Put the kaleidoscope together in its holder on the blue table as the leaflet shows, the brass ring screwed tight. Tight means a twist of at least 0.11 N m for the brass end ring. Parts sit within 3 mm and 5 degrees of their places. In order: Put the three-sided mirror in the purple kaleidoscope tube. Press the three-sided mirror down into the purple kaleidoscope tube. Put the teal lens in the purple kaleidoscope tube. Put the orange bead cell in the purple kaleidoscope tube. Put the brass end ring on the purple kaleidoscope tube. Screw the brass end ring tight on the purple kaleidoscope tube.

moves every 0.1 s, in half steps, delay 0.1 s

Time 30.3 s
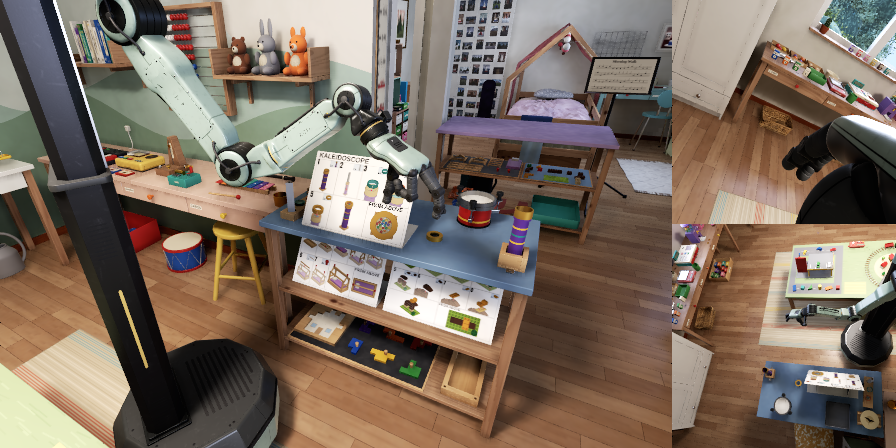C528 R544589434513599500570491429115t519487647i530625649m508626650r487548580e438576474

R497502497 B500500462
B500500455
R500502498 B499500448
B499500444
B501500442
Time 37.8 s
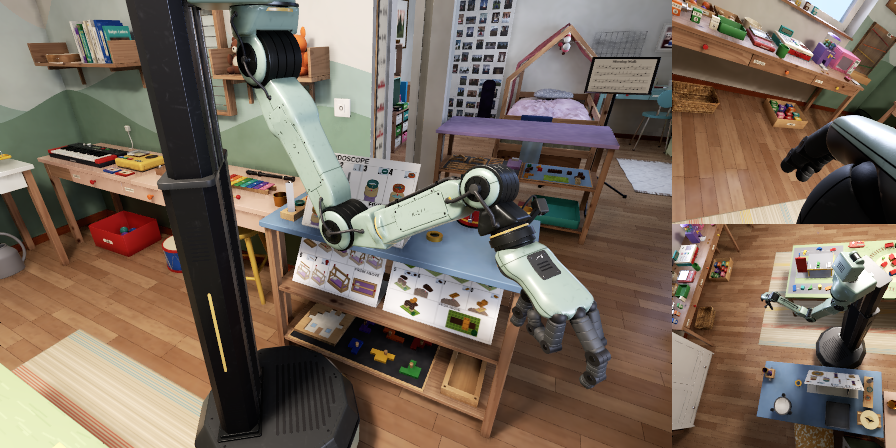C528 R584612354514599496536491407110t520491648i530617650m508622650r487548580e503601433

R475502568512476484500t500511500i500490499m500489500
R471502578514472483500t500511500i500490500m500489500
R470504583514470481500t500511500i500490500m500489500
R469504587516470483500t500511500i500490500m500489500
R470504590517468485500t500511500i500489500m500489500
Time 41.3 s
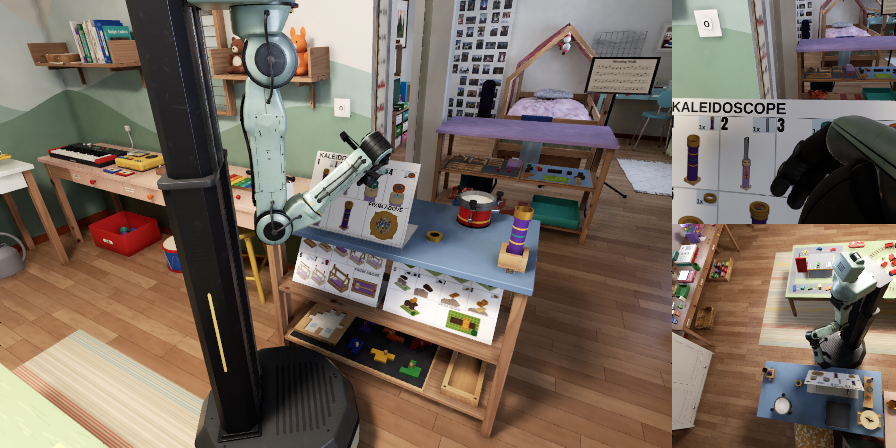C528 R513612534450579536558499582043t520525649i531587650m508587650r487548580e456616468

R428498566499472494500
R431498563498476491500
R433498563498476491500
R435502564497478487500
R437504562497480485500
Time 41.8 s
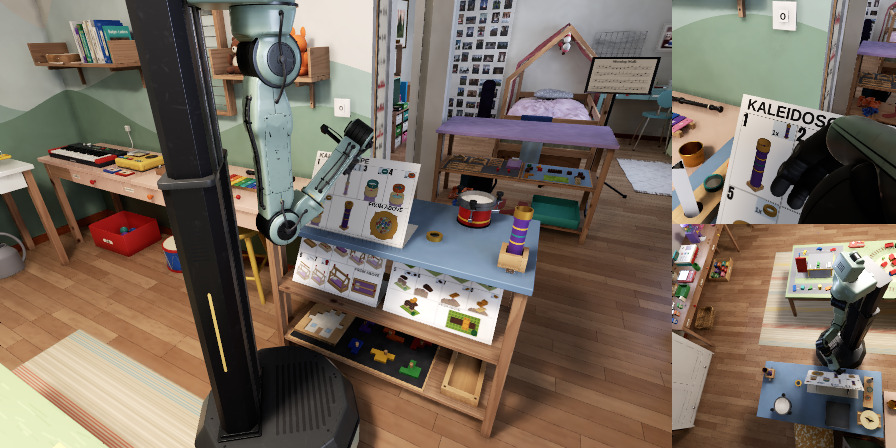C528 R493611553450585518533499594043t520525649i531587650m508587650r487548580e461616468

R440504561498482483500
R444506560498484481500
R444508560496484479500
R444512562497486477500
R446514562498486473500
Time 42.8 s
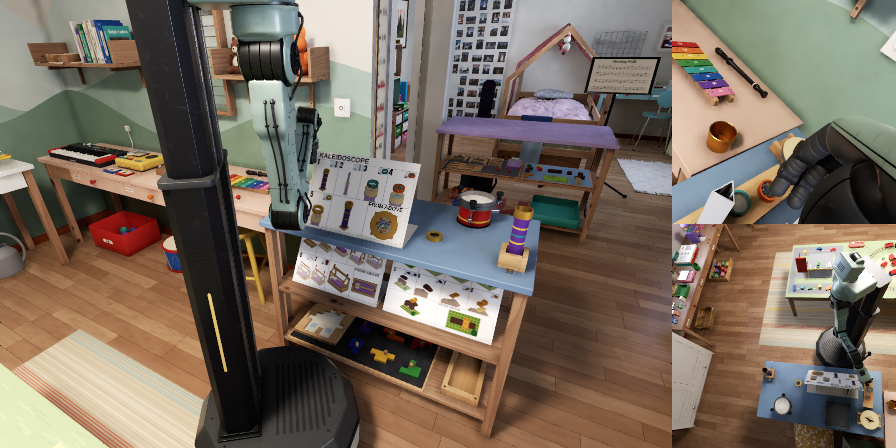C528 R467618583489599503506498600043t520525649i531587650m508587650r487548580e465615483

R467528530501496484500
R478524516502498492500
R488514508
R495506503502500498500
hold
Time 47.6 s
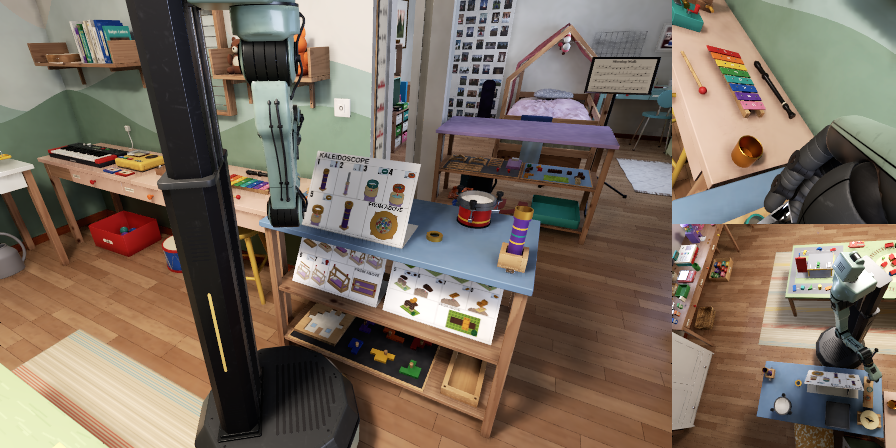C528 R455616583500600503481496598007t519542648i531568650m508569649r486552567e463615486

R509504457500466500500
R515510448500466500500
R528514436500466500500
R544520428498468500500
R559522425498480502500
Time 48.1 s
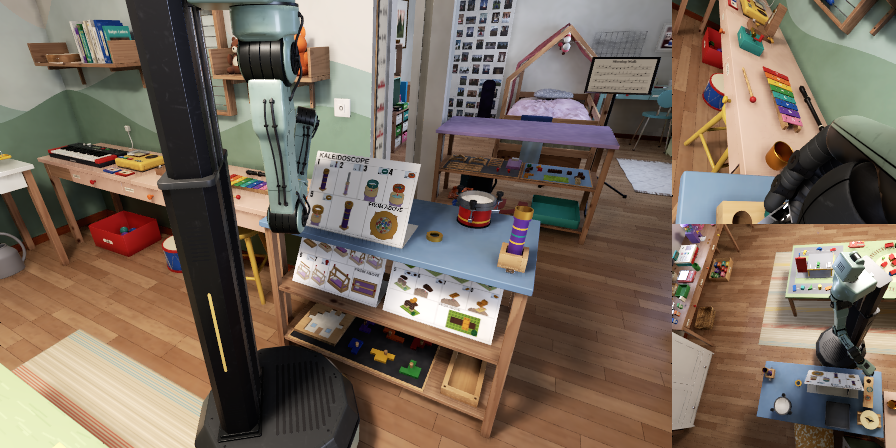C528 R460618570499600504454496589007t519542648i531568650m508569649r486552567e465616478

R573522428
R580520433498506500500
R583518440498516498500
R586514443497524497500
R590512444496530499500
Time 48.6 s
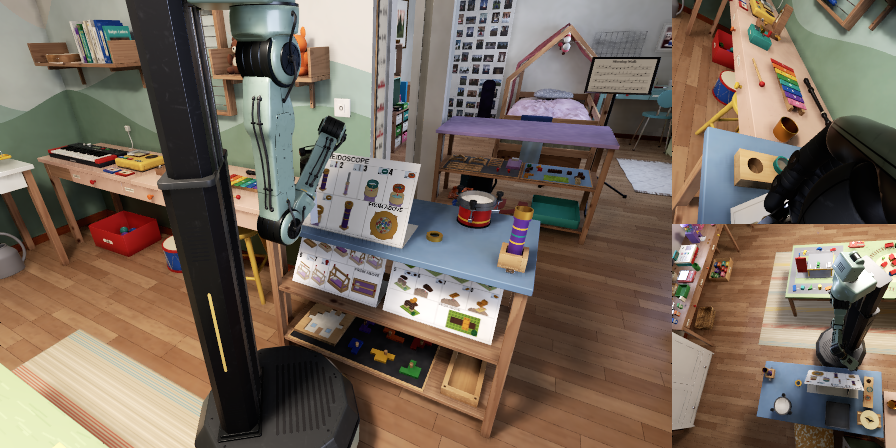C528 R481623551498600504455495589007t519542648i531568650m508569649r486552567e461616466

R595510447497534497500
R595508449497536497500
R595506451497538497500
R594502453497538497500
R594498453498538498500
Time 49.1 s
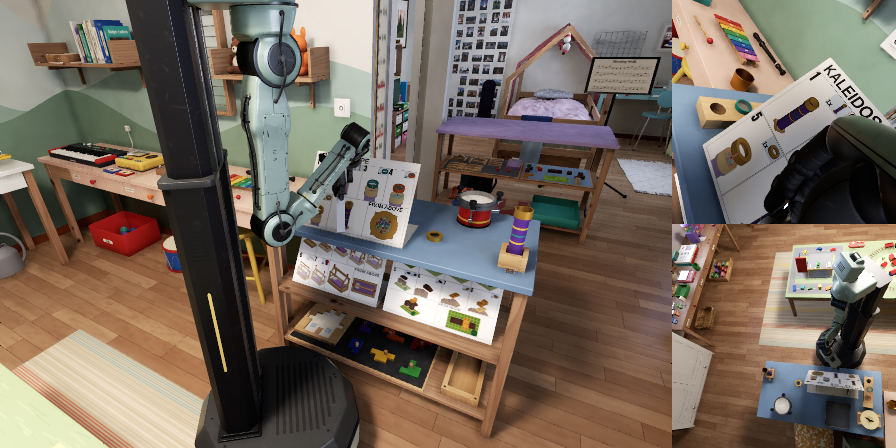C528 R510624536499600504489496599007t519542648i531568650m508569649r486552567e457616466

R592496454498540498500
R592496454497540497500
R591492456497538497500
R593488457498540500500
R596486455498540500500
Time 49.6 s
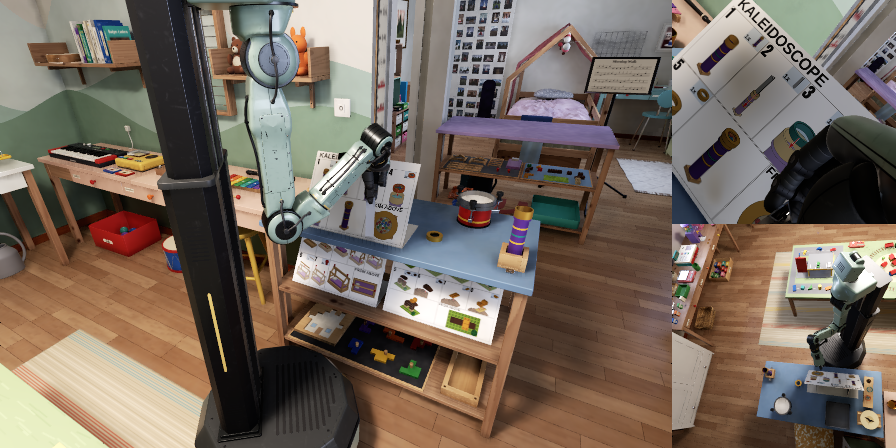C528 R535622524500600504525496597007t519542648i531568650m508569649r486552567e464616470

R598482456497538497500
R597478458497538497500
R597476458498538498500
R599472460498536498500
R598468462498534498500
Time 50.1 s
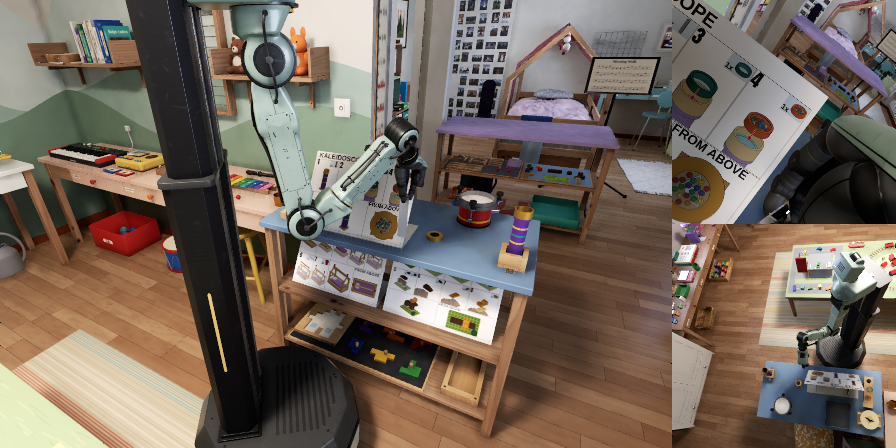C528 R559617513501600503553497585007t519542648i531568650m508569649r486552567e477615472

R598466464498530500500
R599462468498526500500
R598458472498524498500
R595454478498520498500
R594450481500516498500
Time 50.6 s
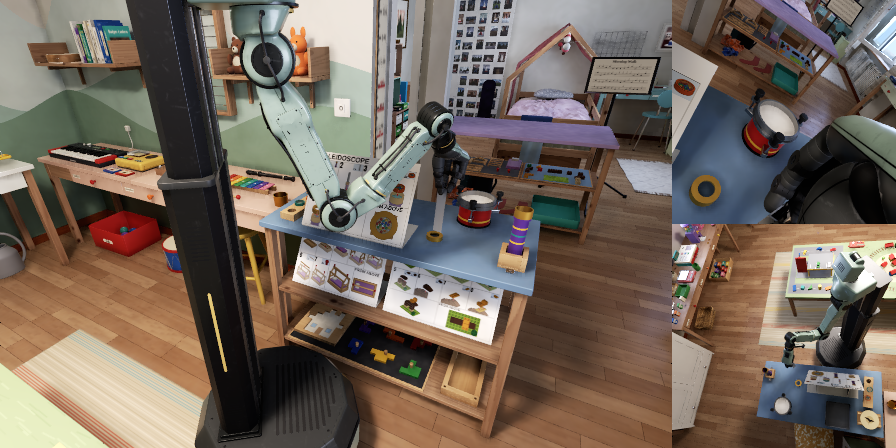C528 R586607505501600502572498570007t519542648i531568650m508569649r486552567e500609473

R593444485500510498500
R592442489
R591440495498498498500
R589438497498494498500
R588436499501488496500
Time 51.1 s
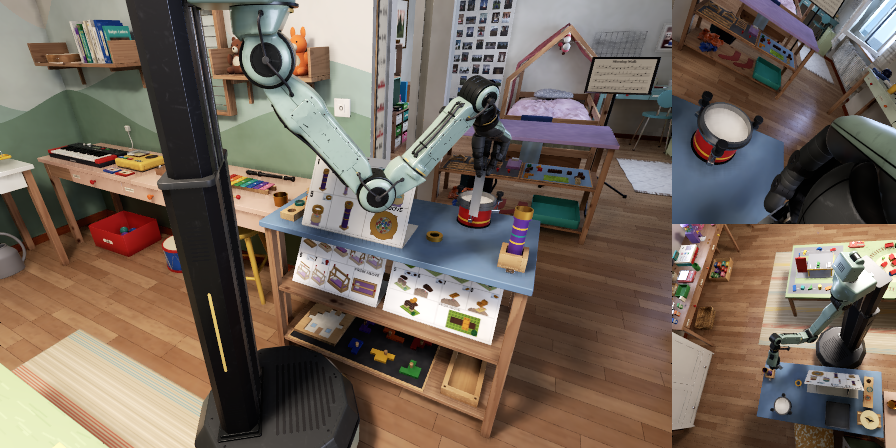C528 R611591502501600502574498567007t519542648i531568650m508569649r486552567e525595473

R589438497501482496500
R581448493500478498500
R573458491500476498500
R568468486500474498500
R557480482500476498500
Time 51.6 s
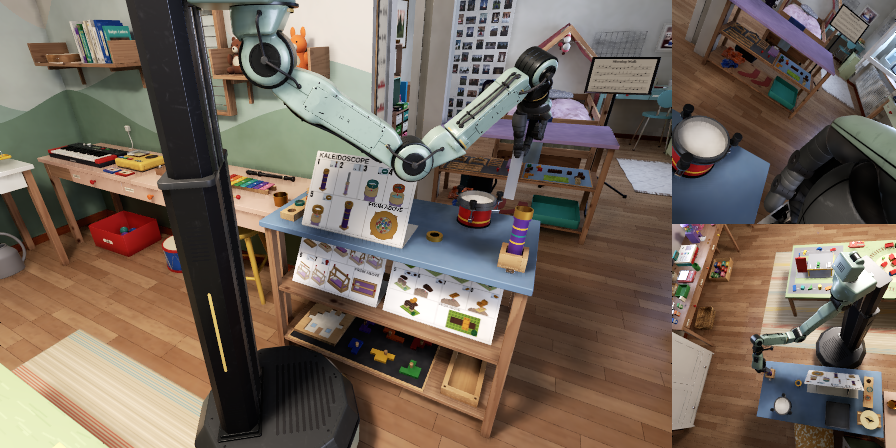C528 R636577499500600502557498582007t519542648i531568650m508569649r486552567e550569470

R550490478501478496500
R542500474503478497500
R537508471502480498500
R531512470500482498500
R522512476498486498500
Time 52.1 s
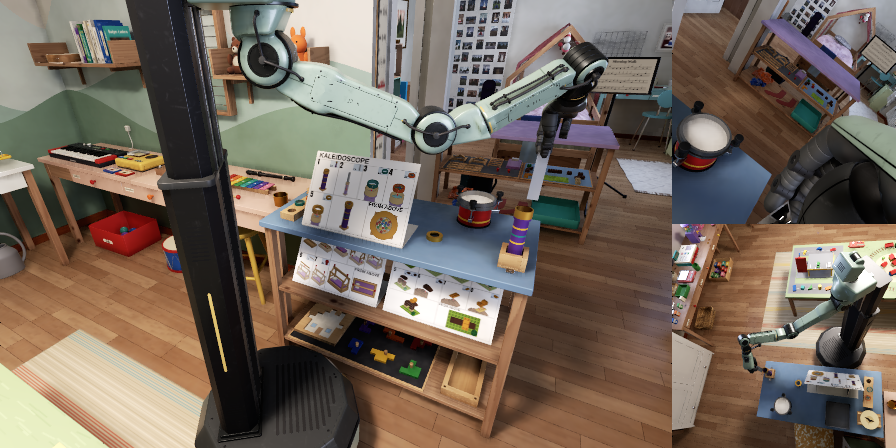C528 R647577493500600503541497591007t519542648i531568650m508569649r486552567e557554465

R510510484498492498500
R502504492
R497500497500500498500
hold
hold
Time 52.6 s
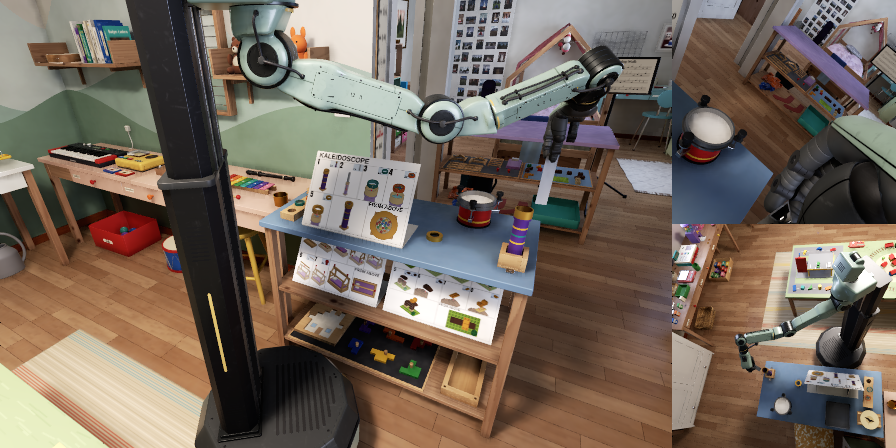C528 R650579490501600503536497593007t519542648i531568650m508569649r486552567e560547463

hold
hold
R494498501
hold
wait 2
R482506500504500499500
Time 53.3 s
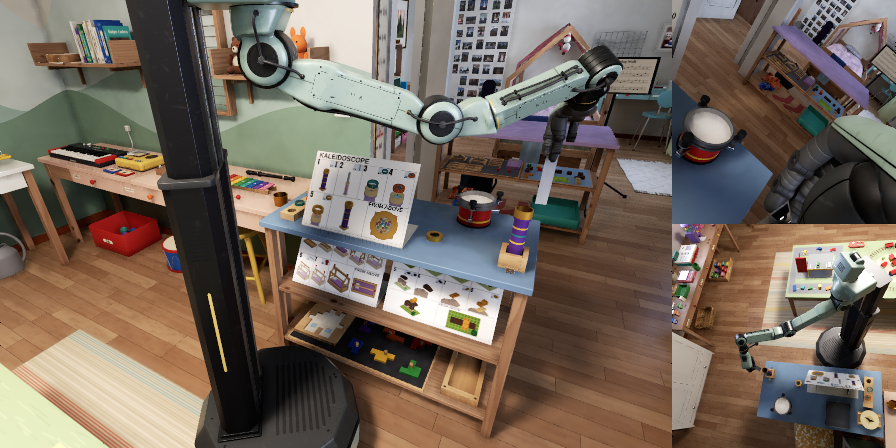C528 R650579490501600503536497593007t519542648i531568650m508569649r486552567e560548463

R466514497511500496500
R458520495513500495500t501516495i498490496
R458520495513498495500
R464516496513498497500
R475514495511500498500
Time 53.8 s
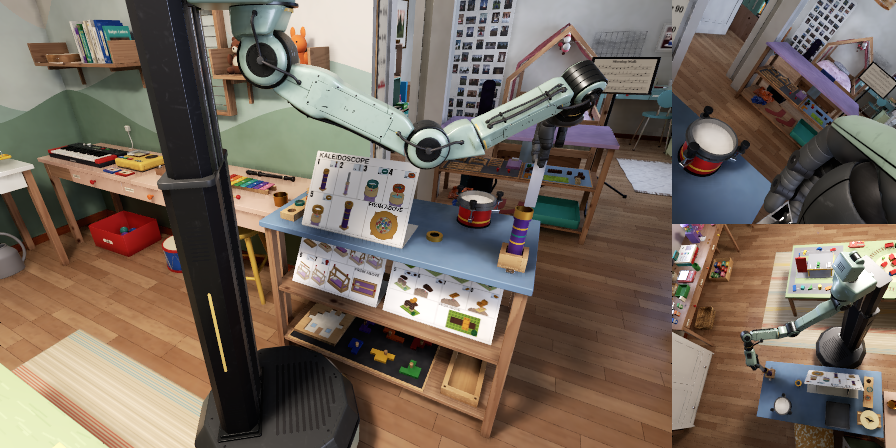C528 R642582490506599513535486593007t519542648i531568650m508569649r486552567e553562460

R483522486513500497500
R486530479517500496500
R491532486513500497500
R496526499
R499522506
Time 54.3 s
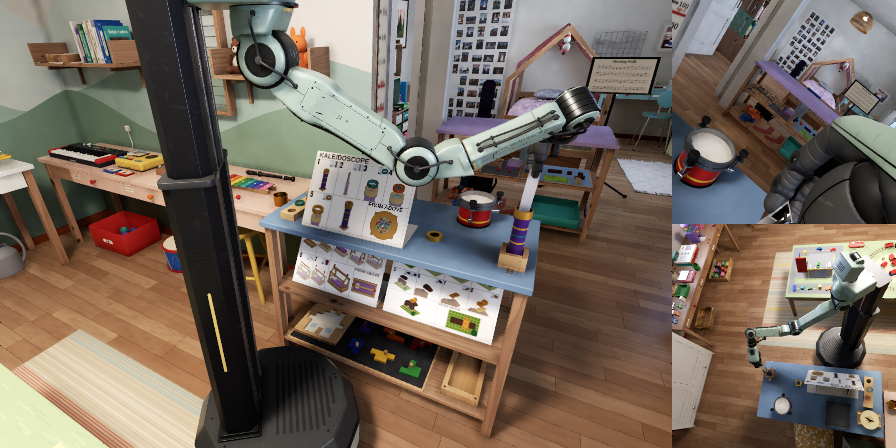C528 R639589487509597524534475590007t519542648i531568650m508569649r486552567e547571456

R499518506
R498512502
R497508497
R495504495
R493502494
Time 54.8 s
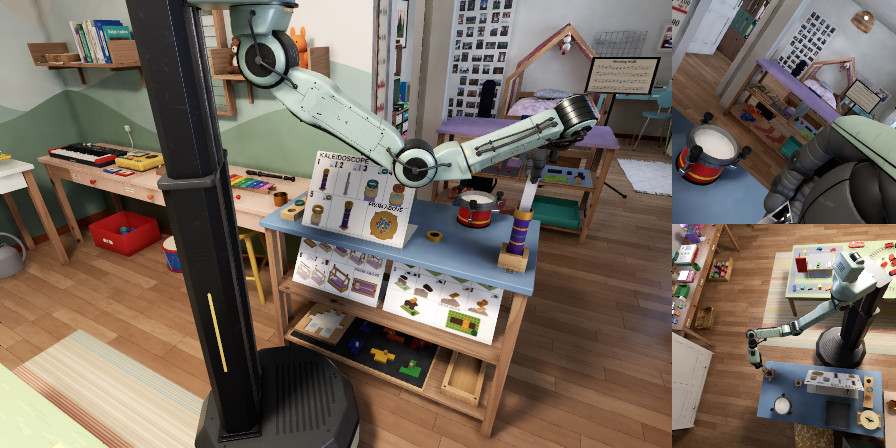C528 R639593487508597524534475591007t519542648i531568650m508569649r486552567e547572457

R493500492
hold
R498502500496500501500
R500506510491500502500
R505506526484500507500
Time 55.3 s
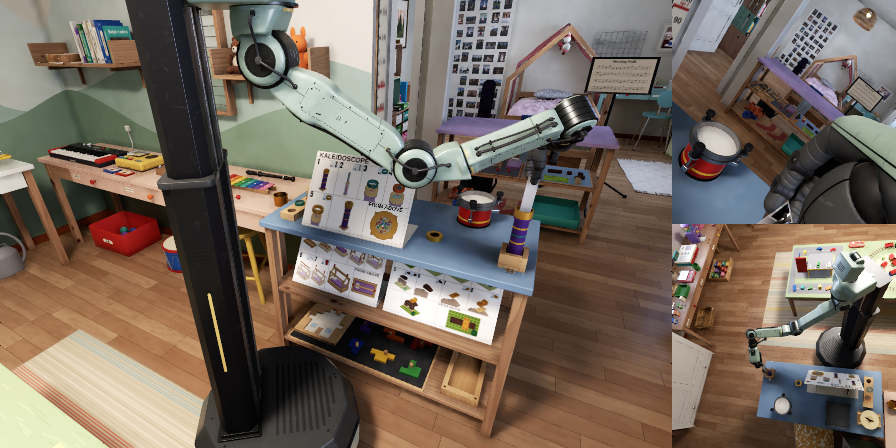C528 R639593486508597521534477591007t519542648i531568650m508569649r486552567e546572456

R507506532480500508500
R505502524485500505500
R498500508
hold
hold
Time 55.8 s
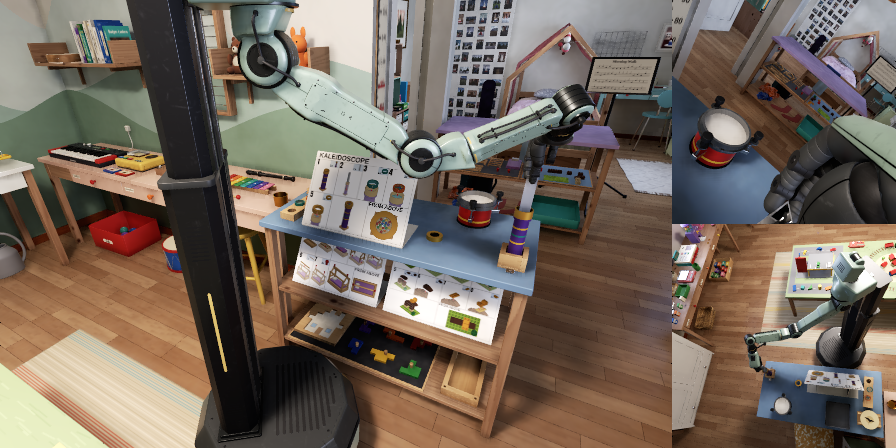C528 R641594491503599510535489593007t519542648i531568650m508569649r486552567e550568462

hold
hold
R498502502
hold
hold
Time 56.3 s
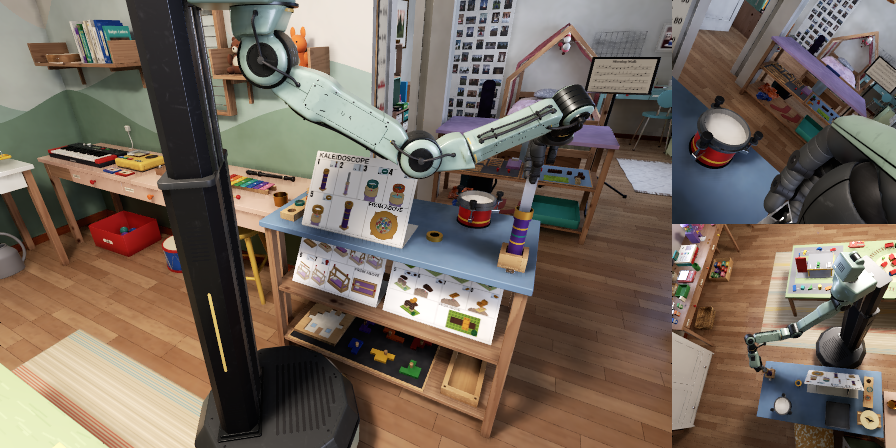C528 R641595491504599510535489593007t519542648i531568650m508569649r486552567e550568462

hold
hold
R502518511493500503500
R504538519489500504500
R502556517491500504500
R499566506496500501500
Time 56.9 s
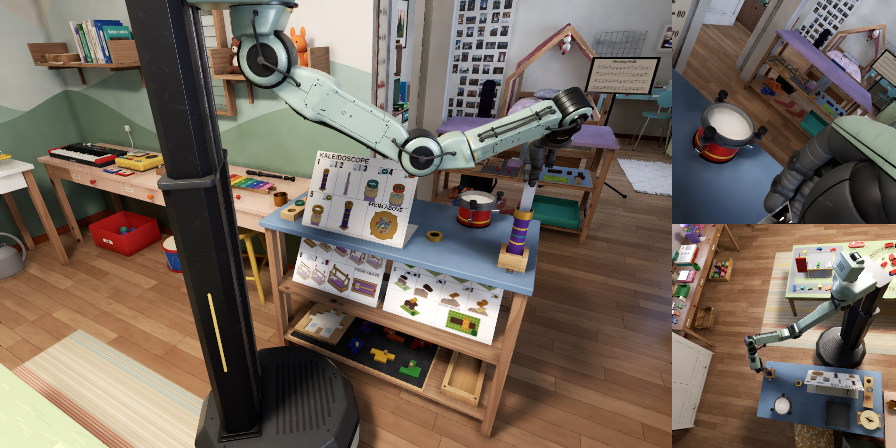C528 R642599493502600506535494593007t519542648i531568650m508569649r486552567e550567464

R496568501
R496564499
R496550499
R496534501
R496518501
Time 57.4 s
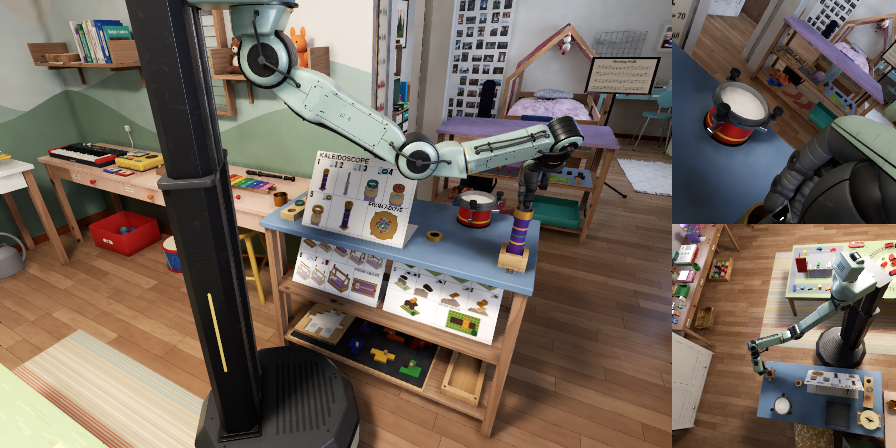C528 R642617494501600504535496593007t519542648i531568650m508569649r486552567e548570465

Rt503516495i498491497
hold
hold
hold
hold
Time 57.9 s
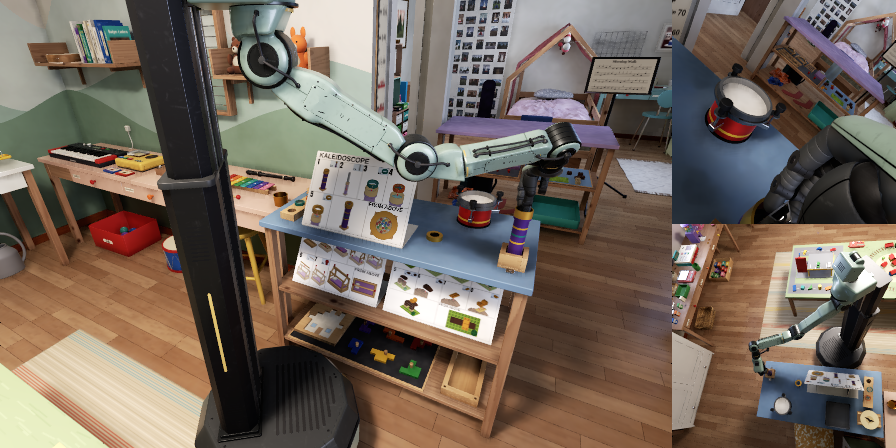C528 R642618494501600504535496593007t519542648i531568650m508569649r486552567e548571465

hold
R494498499
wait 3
Rt501508498i499495498m500496498
Rt499500500i500499500m500499500
R496498499t500499500i500501500m500501500
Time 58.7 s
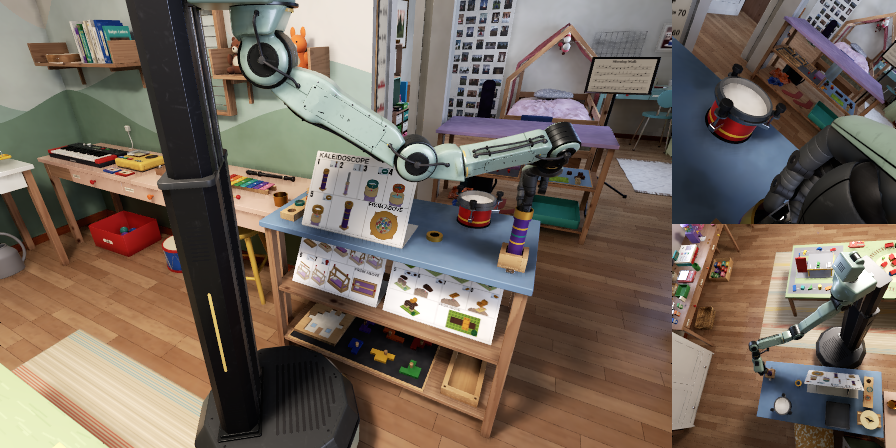C528 R642618494501600504535496593008t519541649i532568650m508569650r486552567e548571465

hold
Rt500499500i500501500m500501500
Ri500501500m500501500
R496500501t500495500i500506500m500506500r500500501
Rt501490500i500512500m500511500r500498505
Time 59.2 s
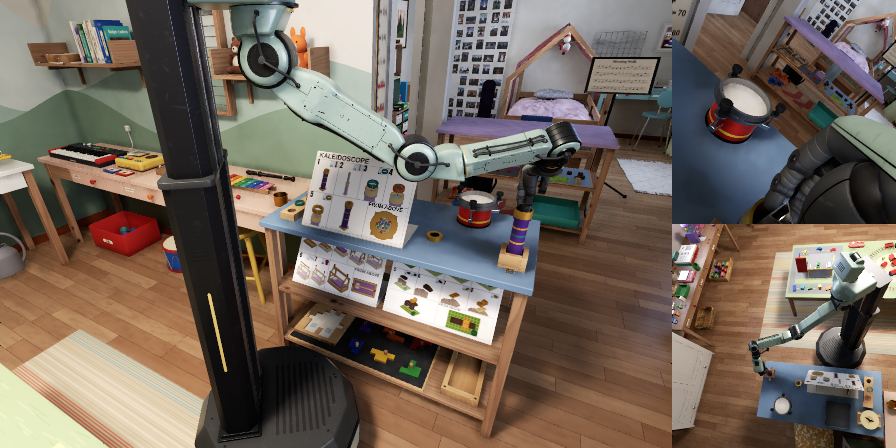C528 R642618493501600504535496593011t519541648i532570650m508571650r486552567e548571465

Rt501484500i500517500m500515500r500499506
Rt501481500i499519499m501517500r500499506
R496502499t501484500i499510500r500499506
Ri499501500m500501500r500498505
Rt500496500i500496501m500496501r500498504
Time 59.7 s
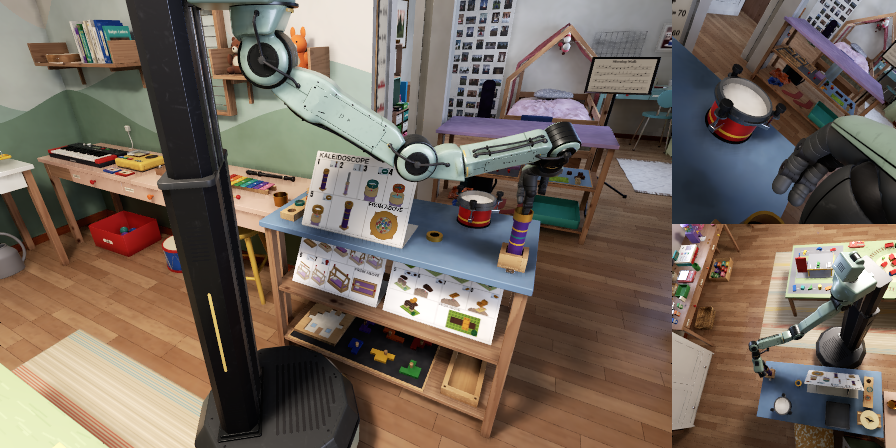C528 R642618494501600504535495593050t520521648i531590649m508591649r486550576e548571465

Rt499498500m500495500r500499503
R496498499t499499500
Rt499500501i500499500m500499500
R496496499t499501501
R496494499t500502501
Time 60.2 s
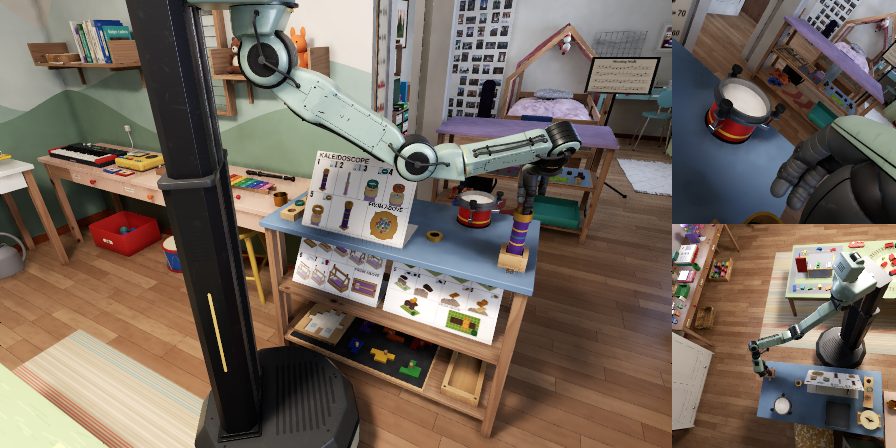C528 R642617494501600504535496593046t520521648i531586650m508586650r486548580e548571465

R498488498t500503500
R505480497t500504500
R518474494498500500500t500504500
R532472486
R527478487
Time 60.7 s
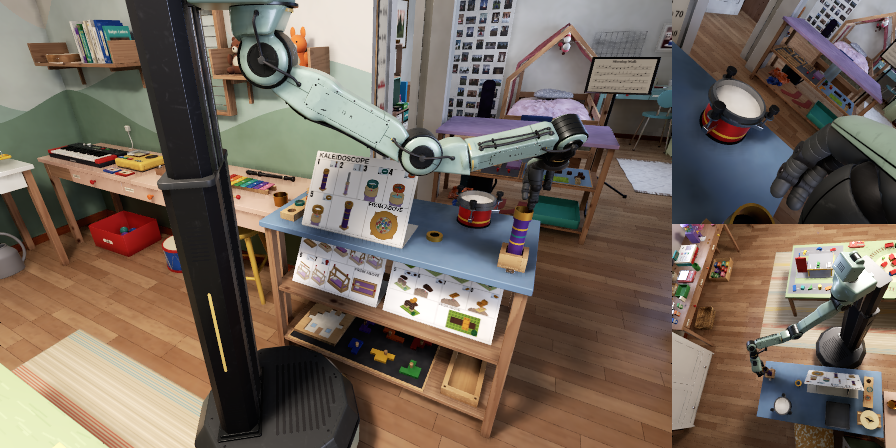C528 R647612492501600503535496594041t520526649i531586650m508586650r486549580e553563464

R510488492
hold
hold
hold
hold
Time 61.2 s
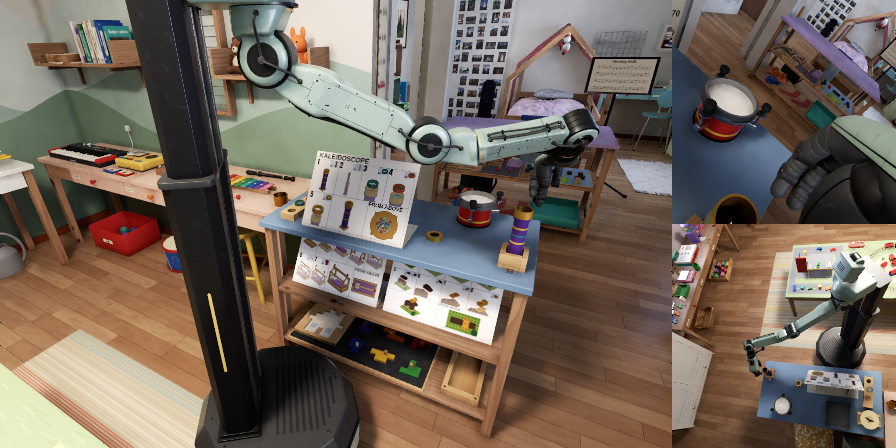C528 R648610491501600503535496594041t520526649i531586650m508586650r486549580e554560464

hold
Ri500501500
Rt500494501i499508502m499493496
Rt500481502i496522502m498476480
Rt500470500i495531500m499470460
Rt500468498i491528497m501477452
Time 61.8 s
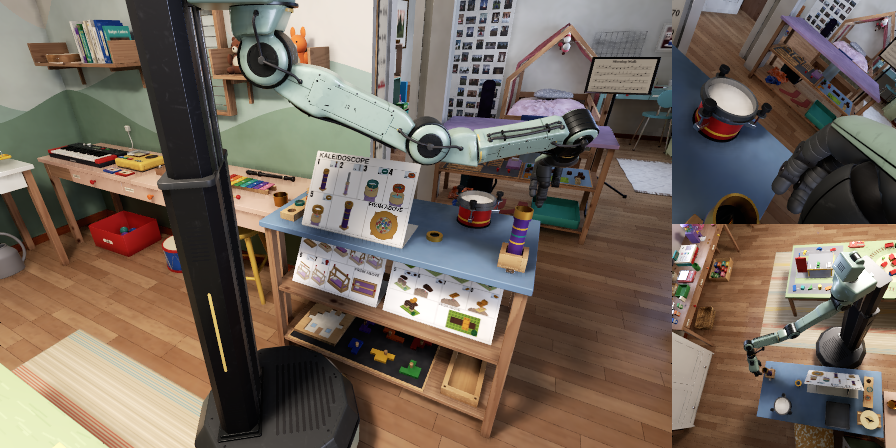C528 R649610491501600503535496594052t519514651i528601652m506568637r486549580e554560464

Rt500478497i493518496m501490466
Rm501499482
Ri498502499m500500491
Rm500500495
R489500504502500502500t500502501i499498501
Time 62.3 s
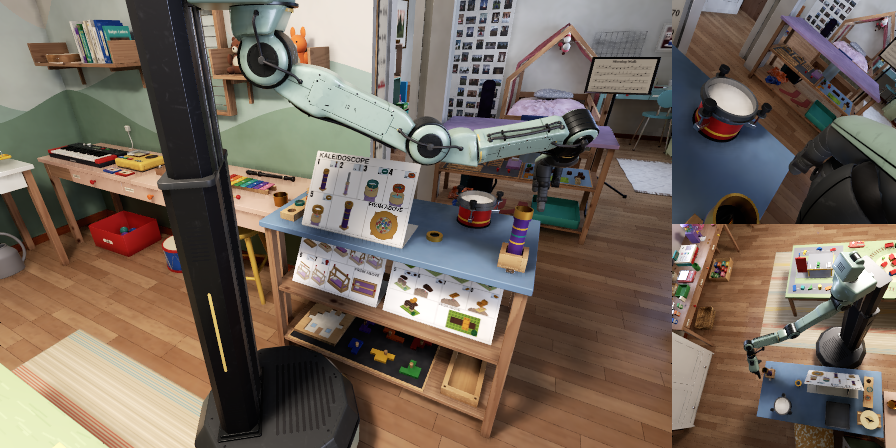C528 R649610491501600503535496594083t519487648i520625648m508553592r486549580e554560464

R471500510503502507500t500506501i500495501
R451500520506506511500t500509501i500492501
R428500530510508519500t500511501i500491501
R414502537513508523500t500509500i500494499
R406504539513508523500t500506500
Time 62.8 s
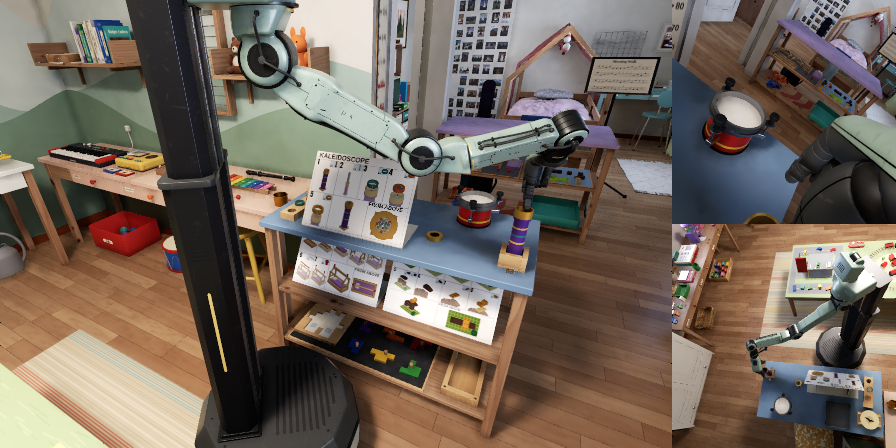C528 R639610495493599508539495592068t519495648i520612652m508552589r486549580e549569465

R403506542515508524500t500504499
R400506544516508522500t500503499i500497499
R400506544514508519500t500506500i500493500
R401506542514508519500t500508499i500490496
R401506542514506519500t500509495i500496500
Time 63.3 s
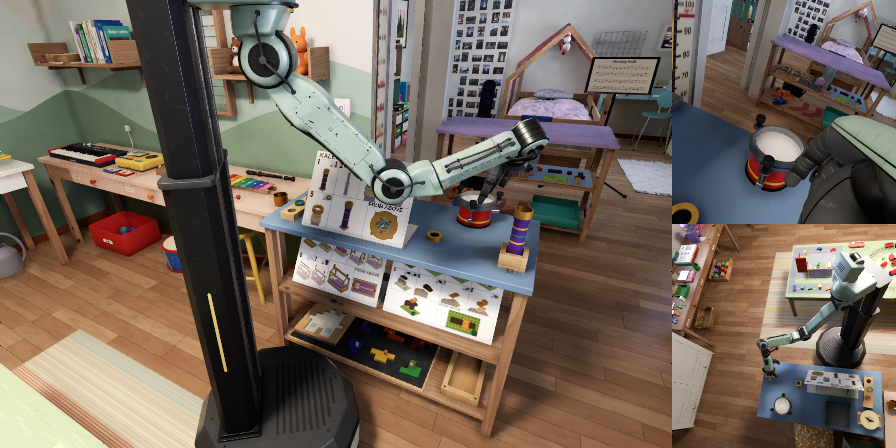C528 R612611507476595522548492587056t520505649i520606650m508552589r486549580e533589468

R400506544513506517500t500504497i499497496
R399506544511504515500t500501498
R399506544509504514500t500501501i500497499
R400504544509504514500t500498503i500500499
R400504544510502512500t500501499
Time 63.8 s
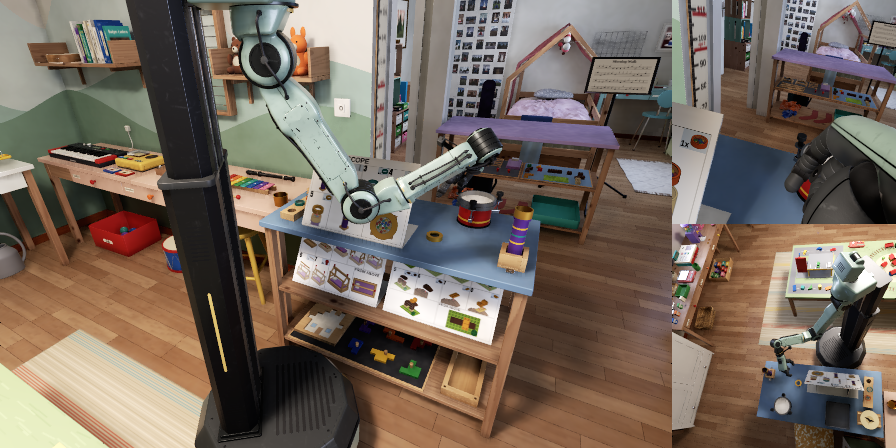C528 R585612519465588533554490583044t520512646i519599646m508552589r486549580e513603471

R401502542508500512500t500503500i500498499r500500499
R399500542504498511500t500508500i501493500m500500497r500500497
R399500542502498511500t500499499i500500499m501500500r501500500
R399500544502498511500t500500501i500500499r500500501
R399498542502496511500t500503500i500497499m500500499r500500499
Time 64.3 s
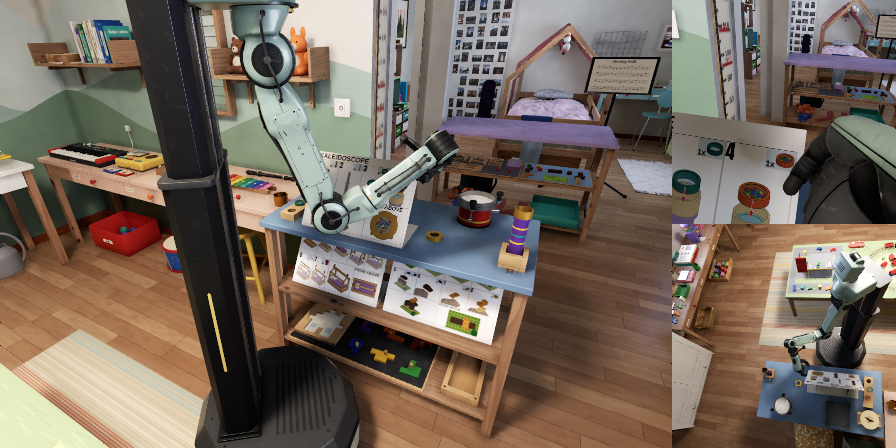C528 R558612531458583537556492582038t520517647i520594646m508552588r486549578e493612473

R401498542500496510500t500509500i501491499m500500496r500500496
R401498542498496510500
R399498544496496509500i501496500m500500496r500500497
R400500544496496507500t500491497i499510501m500500504r500500504
R400502544496496507500t501490497
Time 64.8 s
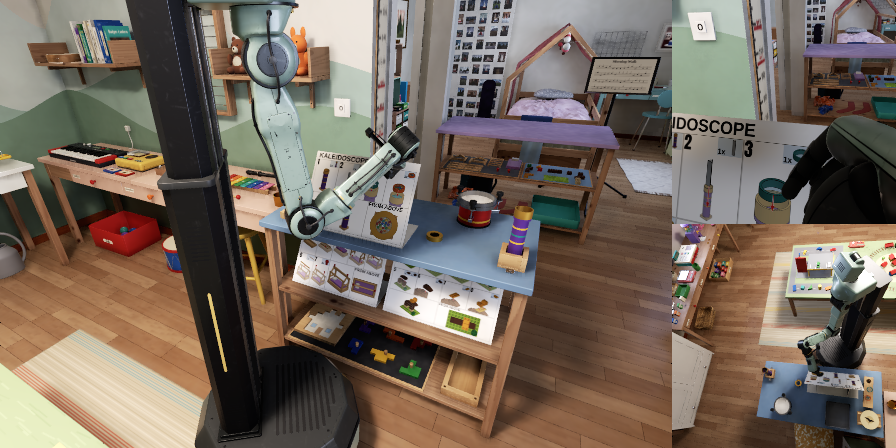C528 R530611543450580534554498584028t520523647i521588644m508552585r487549575e475616473

R400502544496498507500t500492498
R400504544497500505500t504497500
R402508544497500505500t500499500
R404510545497502503500t503499500
R409512544497504503500t498500500
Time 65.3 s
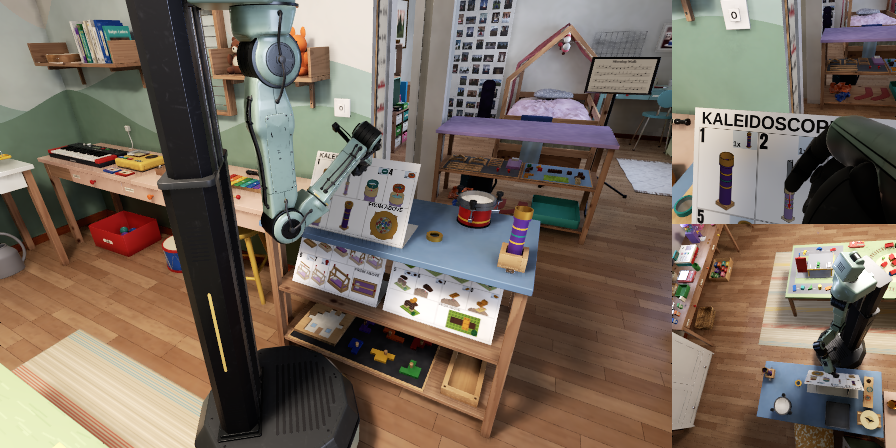C528 R503612554445578530553505585043t522514645i519598645m508552589r487549580e462616469

R415514543498506502500t497500500
R421516542498506502500
R426518539500508502500
R430520538500510500500
R430520538500510500500
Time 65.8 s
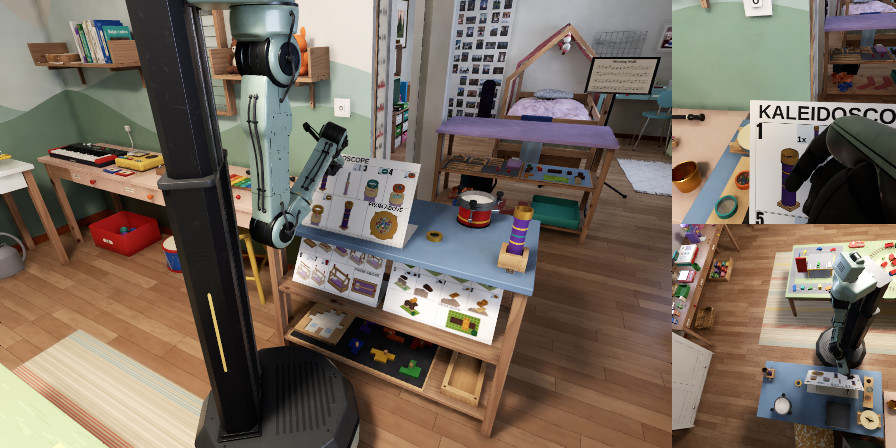C528 R481615566445578530557509582043t519514644i519598645m508552589r487549580e457616460

R433522537502512500500
R437524537502514500500
R439524538500514500500
R441526538500516498500
R441530538500520498500
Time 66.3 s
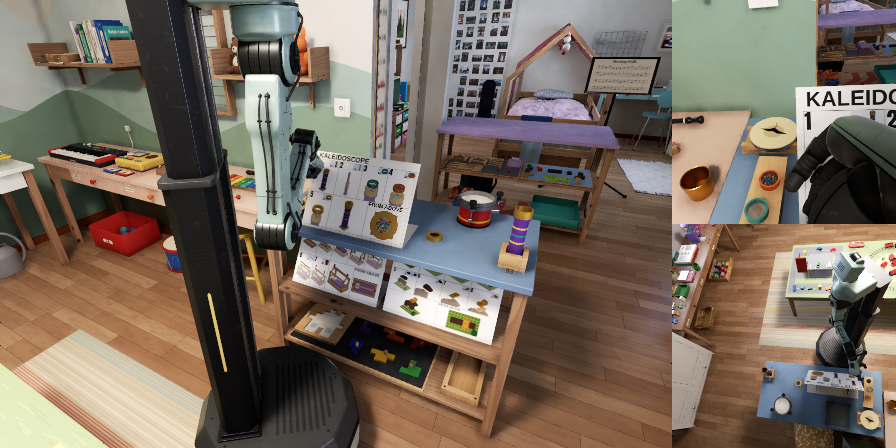C528 R464621576449579535566509575043t519514644i519598645m508552589r487549580e461615455

R441530536500520498500
R445532537500524498500
R447534538500528498500
R451534537500530498500
R460534532500530498500
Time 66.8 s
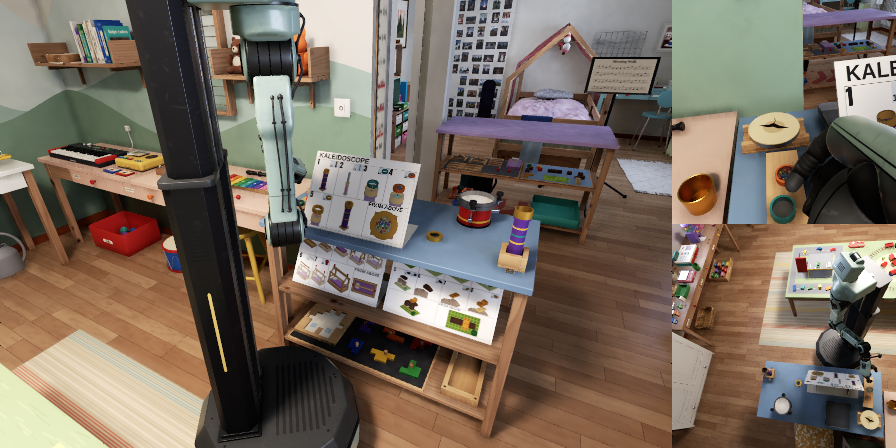C528 R448630588462580547583507556043t519514644i519598645m508552589r487549580e465616465

R470530526500530498500
R482526519500526498500
R489522514498524498500
R494518511498522500500
R496516507498520500500
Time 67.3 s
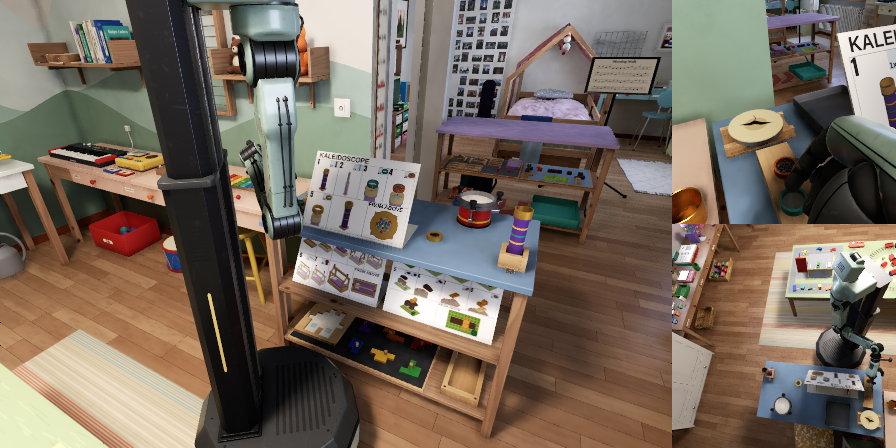C528 R443636594475580555594505534043t519514644i519598645m508552589r487549580e461616474

R500516508498520498500
R503516507498520498500
R505518507500522500500
R507518508500524500500
R511520506498528498500
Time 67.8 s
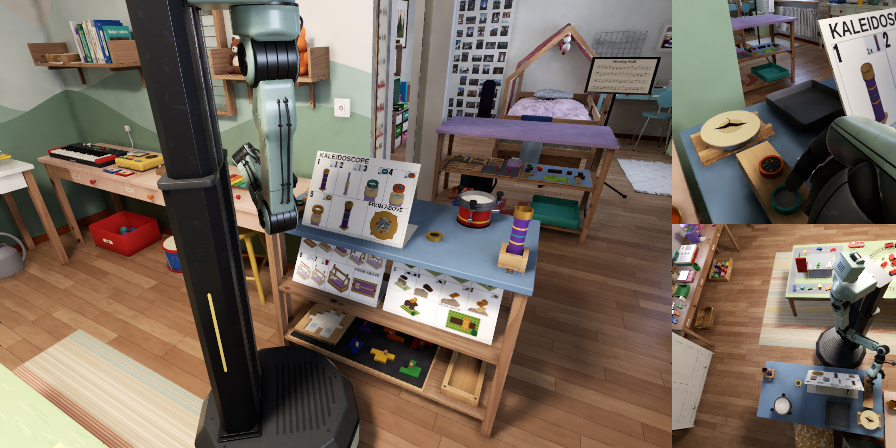C528 R444640597487580558599505515043t519514644i519598645m508552589r487549580e458616480

R515522505497530497500
R521524507498534500500
R525526505498536500500
R530528504498536500500
R530528504498534500500
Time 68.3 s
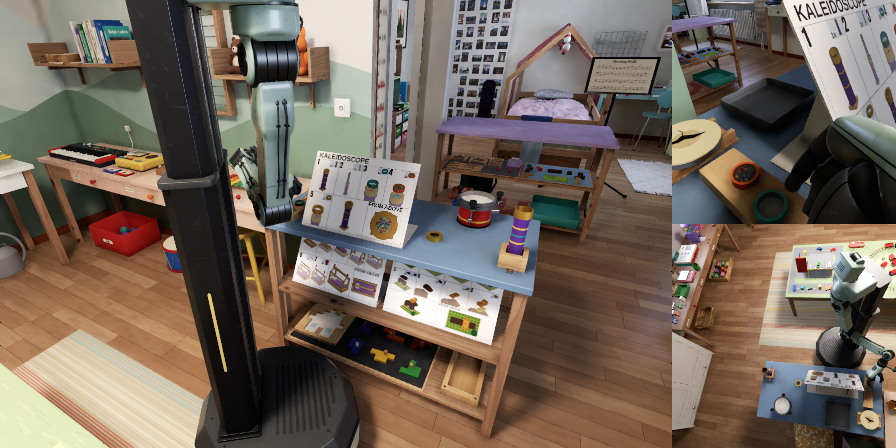C528 R451646598505581558599504485043t519514644i519598645m508552589r487549580e453614490

R527526506498530500500
R525526507498522500500
R519526506498514500500
R511520506498508500500
R503510503
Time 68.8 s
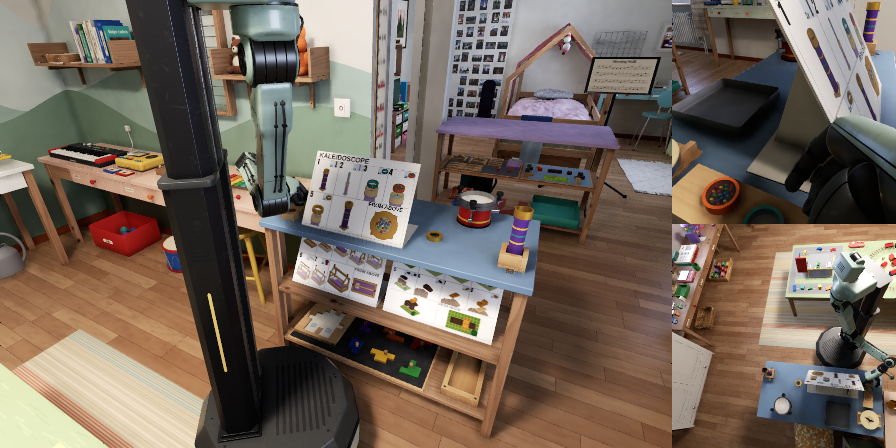C528 R459653600519582554592504461043t519514644i519598645m508552589r487549580e450611499

hold
R498502500500500500500
hold
R499506504t500503495i500498495
R505512515t501505491i501495492
R509520523t501505491i501496492
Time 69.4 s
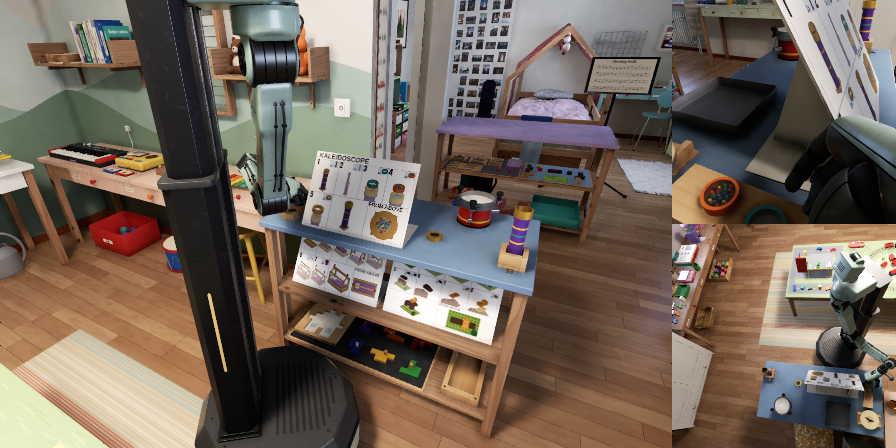C528 R460655601520582554592504460042t519514643i519597644m508552589r487549580e450611500

R508524522t502504492i502496492
R505524515t502505492i501496493
R503520507t502504494i501496495
R500516502t501504497i501496498
R498510500i501496499
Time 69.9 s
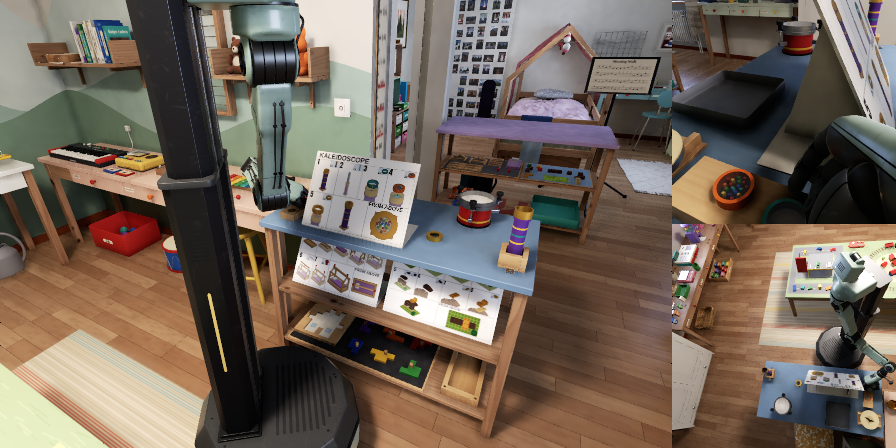C528 R462660606520582554592504460029t522523629i522589631m508552589r487549580e450609504

Rt500502500i501495500
Rt500502500i500495500
Rt500503500i500495500
Rt500505500i500495500
R498504500t500501500i500499500
